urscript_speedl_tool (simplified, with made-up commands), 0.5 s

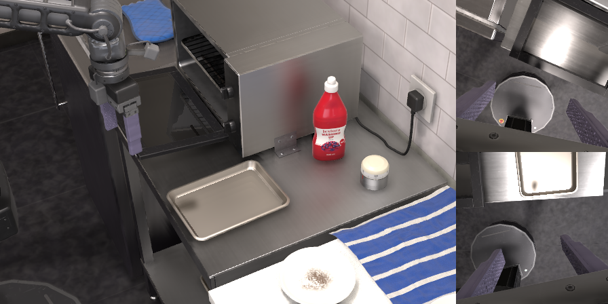R -256 929 1157, -1 100 0, 58 0 -82, 87. L -387 906 1522, 0 100 0, 59 0 -81, 110. Camera 2030, -3 65 76, 100 5 0

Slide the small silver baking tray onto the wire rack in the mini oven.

right: speedl(in_tool([0.142, 0.150, 0.112, 0.01, 0.00, 0.10]), a=5)
right: rq_move(181)
left: speedl(in_tool([-0.001, 0.002, 0.001, 0.00, 0.00, 0.00]), a=5)
left: rq_move(0)
